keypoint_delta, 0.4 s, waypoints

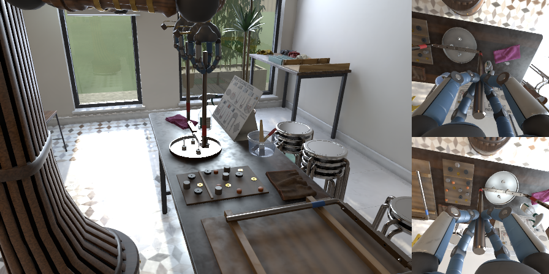R -3 246 1239, 3 100 1, 36 -2 93, 14, tips 0 -18 177, 16 -1 176, 0 16 176, -17 -1 177. L -93 245 1557, 2 100 0, -93 2 36, 14, tips 0 13 179, 15 0 178, 0 -20 179, -18 0 179. Base. Camera 685, 0 40 92, 100 -1 0

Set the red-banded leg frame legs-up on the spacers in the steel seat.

R501507500504499513494500487t498511494i482500488m501486492r515501491 L499506500513501494487501504t498487493i484492491m499526484r525501484 B500500500
